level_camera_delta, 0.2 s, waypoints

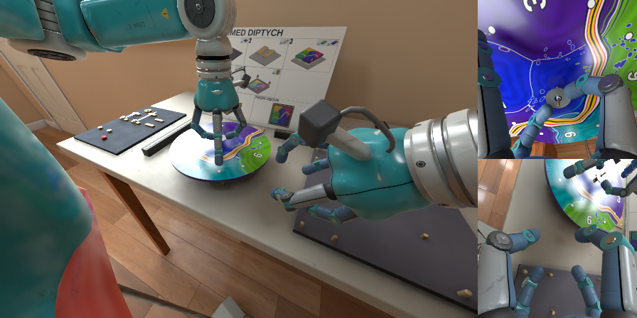R 79 165 156, -43 71 55, 78 -1 63, 56, tips 0 -35 123, 35 0 123, 0 35 123, -35 0 123. L -44 191 310, -1 100 -1, 100 1 9, 22, tips 0 19 111, 91 0 113, 0 -16 111, -90 0 114. Base. Head 42 39. Camera 1108, 0 63 78, 100 0 0

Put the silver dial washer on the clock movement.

R500500500500500500499t500499500i500500500m500500500r500500500 L500505500500500500485t500497498i499500500m500503498r499500499 E499500
